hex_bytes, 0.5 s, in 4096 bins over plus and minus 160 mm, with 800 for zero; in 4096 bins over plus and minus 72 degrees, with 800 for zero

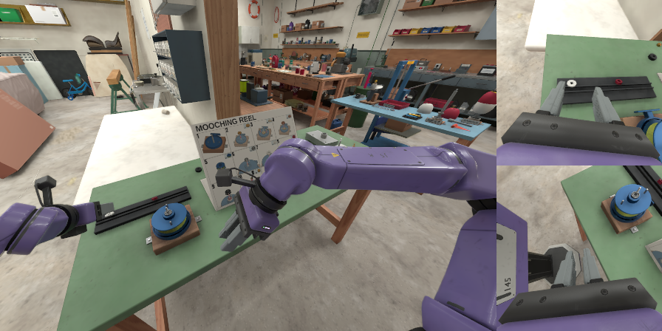R -43 332 194, -56 81 -15, -26 0 97, 18. L -451 398 325, -24 65 73, 95 0 31, 53. Base. Camera 495, 0 58 81, 100 0 0

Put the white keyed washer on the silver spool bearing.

800800800800800800CE17C77BA8AD800800800703800800800
